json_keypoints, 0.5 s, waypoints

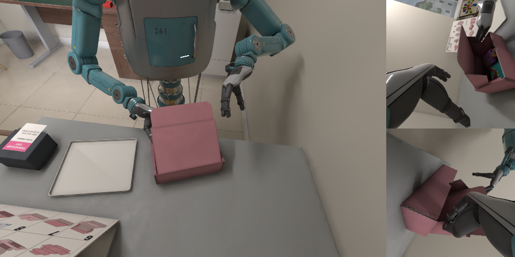R 488 -117 840, 97 -6 -25, 10 98 15, 0, tips 14 33 123, 21 45 124, 4 47 124. L 490 141 932, 65 1 -76, -46 80 -38, 96, tips 15 12 123, 21 -106 124, 4 -107 125. Base. Camera 854 -110 1333, -61 19 -77, 24 97 5
{"right": {"points": [372.3, -109.4, 869.5, 487.3, -126.5, 838.0, 489.3, -106.8, 841.1], "thumb": [14.0, 33.4, 123.4], "index": [20.7, 44.9, 123.8], "middle": [3.9, 46.7, 123.6]}, "left": {"points": [412.3, 139.6, 1023.5, 463.1, 187.3, 909.9, 516.7, 94.4, 954.0], "thumb": [15.4, 12.0, 123.1], "index": [21.3, -106.0, 124.1], "middle": [3.8, -106.5, 125.4]}, "base": [0.0, 0.0, 0.000]}

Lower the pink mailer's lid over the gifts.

{"right": {"points": [372.7, -109.4, 869.1, 487.6, -126.3, 837.4, 489.7, -106.7, 840.5], "thumb": [17.0, 56.4, 114.4], "index": [18.3, 27.3, 114.2], "middle": [4.3, 42.4, 121.6]}, "left": {"points": [460.8, 44.7, 1071.8, 476.3, 80.1, 944.3, 559.2, 11.9, 988.1], "thumb": [15.5, 12.1, 123.2], "index": [21.4, -105.6, 124.8], "middle": [4.6, -106.2, 125.8]}, "base": [0.0, 0.1, 0.000]}
